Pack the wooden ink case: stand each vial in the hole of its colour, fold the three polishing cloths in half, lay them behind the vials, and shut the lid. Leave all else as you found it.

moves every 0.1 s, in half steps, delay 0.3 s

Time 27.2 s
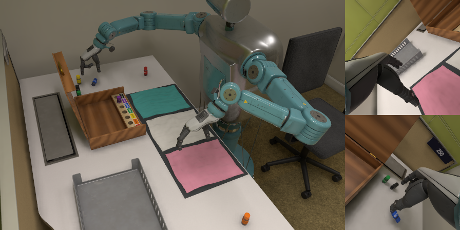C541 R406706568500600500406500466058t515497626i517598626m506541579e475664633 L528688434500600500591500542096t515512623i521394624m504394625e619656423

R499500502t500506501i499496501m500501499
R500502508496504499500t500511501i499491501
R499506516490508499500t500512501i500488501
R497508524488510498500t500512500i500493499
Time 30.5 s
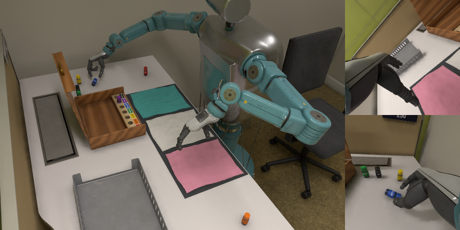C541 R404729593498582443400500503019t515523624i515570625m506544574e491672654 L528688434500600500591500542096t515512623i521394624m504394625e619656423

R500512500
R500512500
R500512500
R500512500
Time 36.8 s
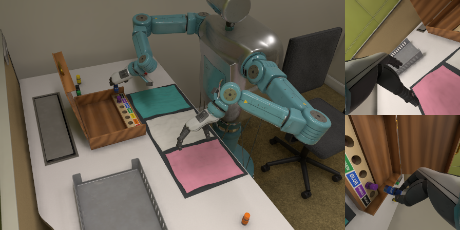C541 R442704540463570561414499449006t515532624i515561625m507545563e470654593 L528688434500600500591500542096t515512623i521394624m504394625e619656423

R516544475507494504500e516502453
R508544486502498501500
R505536491
R502528494
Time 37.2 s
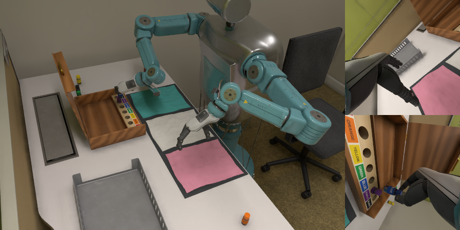C541 R448707531455559567418501443006t515532624i515561625m507545563e473650578 L528689434500600500591500542096t515512623i521394624m504394625e619656423

R501520496
R501512498
Rt502513496i502488496
R500500500
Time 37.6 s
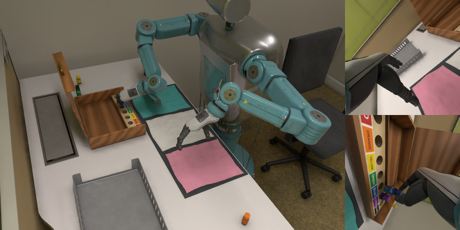C541 R449715529454558567418502443006t515532624i515561625m507545563e475653574 L528688434500600500591500542096t515512623i521394624m504394625e619656423

hold
hold
R500502500
R500504500
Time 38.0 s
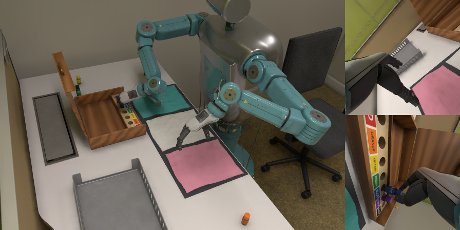C541 R449717528454558567418502442006t516532624i516561625m507545563e475654573 L528688434500600500591500542096t515512623i521394624m504394625e619656423

R500506500499500498500
R500506500
R500506500499500498500
R500508500
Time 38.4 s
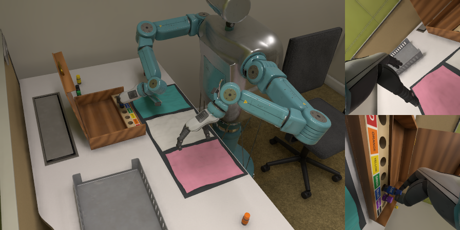C541 R449717528454558567418502442006t516532624i516561625m507545563e475655573 L528688434500600500591500542096t515512623i521394624m504394625e619656423

R500508500
R500508500
R500508500
R500510500
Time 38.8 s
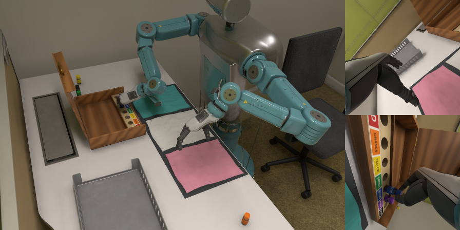C541 R449719528455559567418502443006t516532624i516561625m507545563e475655574 L528688434500600500591500542096t515512623i521394624m504394625e619656423

R500510500
R500508500
R500508500
R500508500
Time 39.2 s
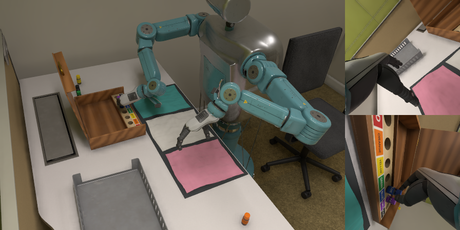C541 R449721528455559567418502443006t516532624i516561625m507545563e475656573 L528688434500600500591500542096t515512623i521394624m504394625e619656423

R500508500
R500508500
R500510500
R500510500
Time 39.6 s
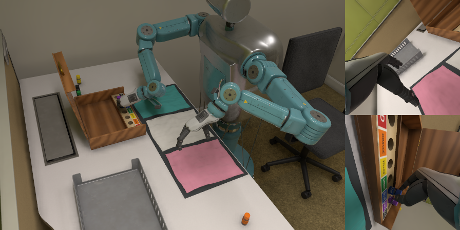C541 R449722528455559567418502443006t516532624i516561625m507545563e476658573 L528688434500600500591500542096t515512623i521394624m504394625e619656423

R501510498
R500510500
R499498502
R499498502
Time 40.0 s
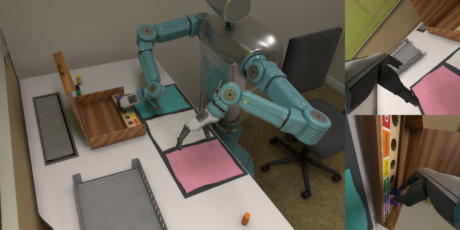C541 R449724528455559567418502443006t515532624i515561625m507545563e476659573 L528688434500600500591500542096t515512623i521394624m504394625e619656423

hold
hold
hold
hold
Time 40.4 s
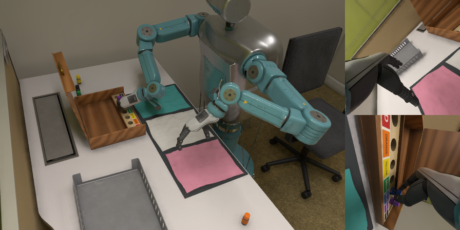C541 R449724528455559567418502442006t515532624i516561625m507545563e476658573 L528689434500600500591500542096t515512623i521394624m504394625e619656423

Rt501507498i501493498
Rt500501500i500499500
Rt500499500i500501500
Rt500499500i500501500
Rt500498500i500502500
R500500500t500498500i500502500
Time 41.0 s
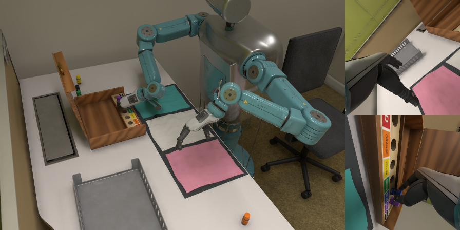C541 R449724528455559567418502442008t515531624i515562626m507545563e476658573 L528688434500600500591500542096t515512623i521394624m504394625e619656423

Rt500492500i500508500m500500502
Ri500508500m500499506
hold
Ri500503500m499500506
Rm499500505
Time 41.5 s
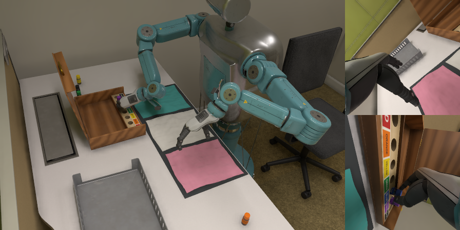C541 R449724528455559567418502442013t515527624i515566626m507545563e476659573 L528688434500600500591500542096t515512623i521394624m504394625e619656423

Rm500499505
hold
hold
R502484499
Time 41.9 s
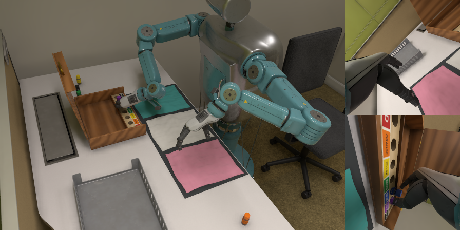C541 R449724528455559567418502442021t515522624i515572626m506544571e476658573 L528688434500600500591500542096t515512623i521394624m504394625e619656423

R503466497
R501448496498500499500
R496438499496502499500
R476440516491504495500
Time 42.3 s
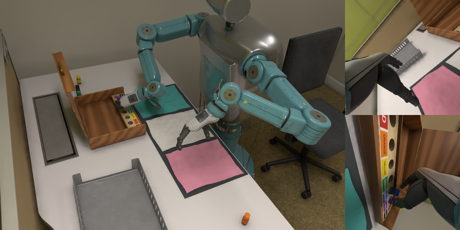C541 R450722528455559567418502442021t515522624i515573626m506543574e476658573 L528688434500600500591500542096t515512623i521394624m504394625e619656423

R456452537483508493500
R441472551476512491500e479460577
R435488558474512490500
R433496561474514490500
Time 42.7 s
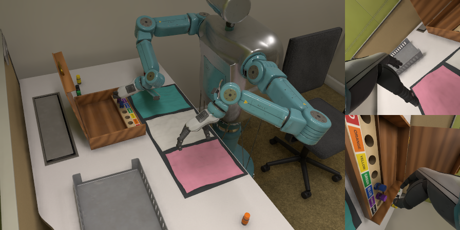C541 R447710530457564564417501444021t515522624i515573626m506543574e474650577 L528688434500600500591500542096t515512623i521394624m504394625e619656423

R433500563474514490500
R431498563472512489500
R433498561472512489500
R433498561474512490500
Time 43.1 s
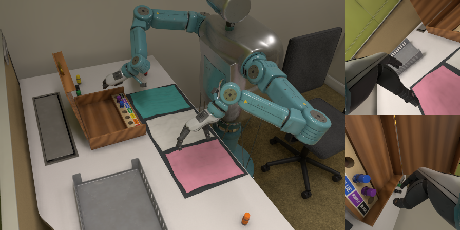C541 R433708542469578554412498452021t515522624i515573626m506543574e470645594 L528688434500600500591500542096t515512623i521394624m504394625e619656423

R433500561474512490500
R433500563474512490500
R433500563474512490500
R433500563472514489500
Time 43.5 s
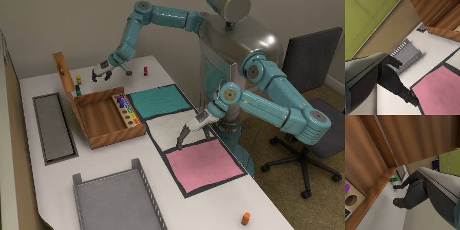C541 R419708554479589540408496461021t515522624i515573626m506543574e470645612 L528688434500600500591500542096t515512623i521394624m504394625e619656423

R433500563472514489500
R433500563474512490500
R433500561473512492500
R437508558475512492500
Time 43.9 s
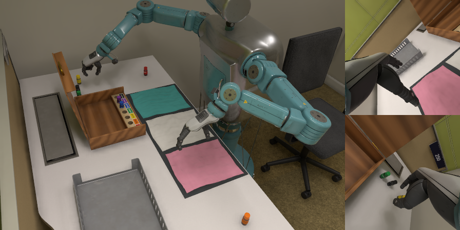C541 R404708569491598520404497472021t515522624i515573626m506543574e472648626 L528688434500600500591500542096t515512623i521394624m504394625e619656423

R443514552479510494500
R453526538487506496500
R463536526492504498500
R472538517
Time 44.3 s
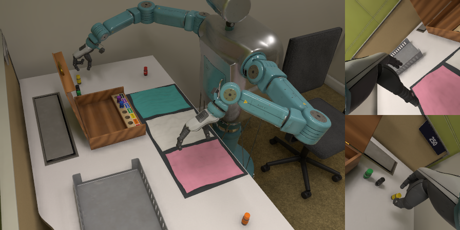C541 R392709579498600505402499480021t515522624i515573626m506543574e473651628 L528688434500600500591500542096t515512623i521394624m504394625e619656423

R480536511
R488528507
R493520504
R495510503
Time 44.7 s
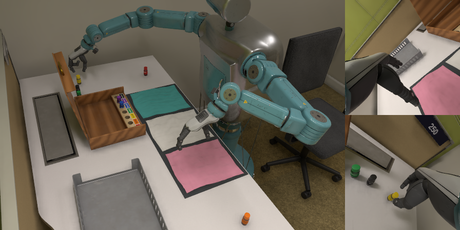C541 R385717584500600499402500482021t515522624i515573626m506543574e472656624 L528688434500600500591500542096t515512623i521394624m504394625e619656423

hold
hold
hold
R498508501t500502500i500497500
